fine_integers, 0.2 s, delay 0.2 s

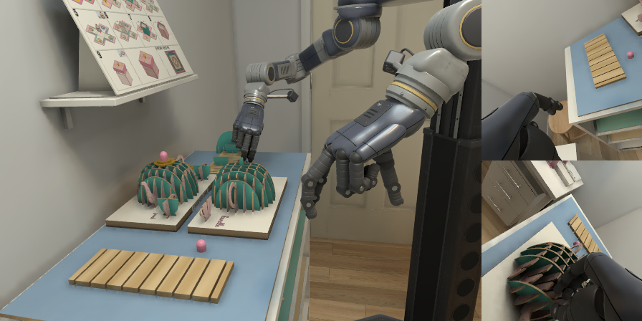R 426 -170 129, 20 -12 -97, 38 93 -3, 11, tips 14 34 124, 21 60 124, 3 60 125, -10 41 66, -22 39 60. L 434 360 223, 0 -1 -100, -99 17 0, 96, tips 15 12 123, 24 -105 125, 6 -106 126, -10 -40 66, -21 -39 60. Base. Camera 682 744 436, -23 -92 -32, -96 26 -6
42609,-16969,12896,5548,28643,-1156,1056,1401,3418,12435,2112,5994,12442,311,5954,12453,-969,4056,6638,-2169,3858,5974,43427,35976,22320,20194,-23996,68,9600,1489,1232,12295,2386,-10462,12470,622,-10622,12555,-970,-4009,6610,-2075,-3901,5971,0,0,0

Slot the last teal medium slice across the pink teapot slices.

42545,-17244,13324,5548,28644,-1159,929,1364,3475,12463,2247,5986,12504,509,5958,12552,-970,4059,6650,-2154,3858,5965,43421,35962,22329,20195,-23997,67,9600,1493,1263,12307,2391,-10601,12453,615,-10609,12578,-975,-4033,6609,-2046,-3901,5981,-1,20,0
